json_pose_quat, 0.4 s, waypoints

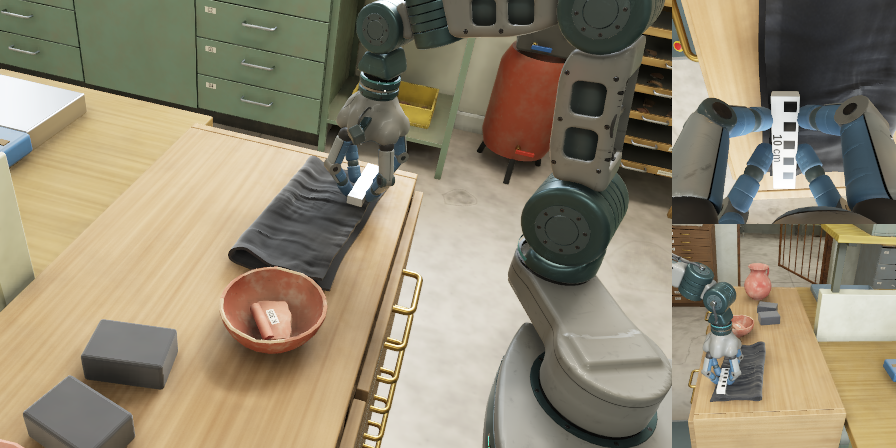R 427 -261 42, 0 0 -100, 65 -76 0, 35, tips 0 -26 158, 29 0 157, 0 28 157, -27 0 157. Camera 312 588 578, 14 -79 -59, -96 -25 11
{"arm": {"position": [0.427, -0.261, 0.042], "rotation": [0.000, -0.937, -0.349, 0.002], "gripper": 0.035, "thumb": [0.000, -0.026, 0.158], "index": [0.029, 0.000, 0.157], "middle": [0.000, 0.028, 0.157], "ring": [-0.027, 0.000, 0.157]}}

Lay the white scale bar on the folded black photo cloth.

{"arm": {"position": [0.429, -0.260, 0.028], "gripper": 0.020, "thumb": [0.000, -0.015, 0.154], "index": [0.012, 0.000, 0.150], "middle": [0.002, 0.013, 0.151], "ring": [-0.013, 0.000, 0.150]}}
